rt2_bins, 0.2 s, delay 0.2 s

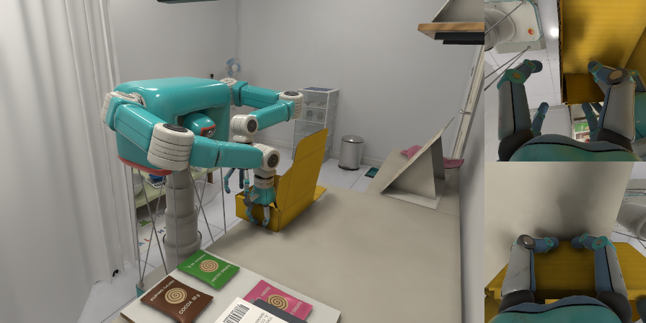R 455 -100 818, 0 5 -100, -68 73 3, 33, tips 0 -22 120, 21 0 120, 0 24 121, -23 0 120. L 356 -60 882, 11 -14 -98, 75 66 -1, 89, tips 0 51 123, 51 0 124, 0 -51 123, -51 0 123. Base. Camera 857 -855 1327, -51 79 -34, 84 55 2

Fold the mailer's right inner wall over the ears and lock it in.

0 128 127 127 126 128 128 227 128 127 129 128 128 129 128 128 128 128 128 128 128 128 128 128 128 128 75 128 128 128 128 128 128 128 128 128 128 128 128 128 128 128
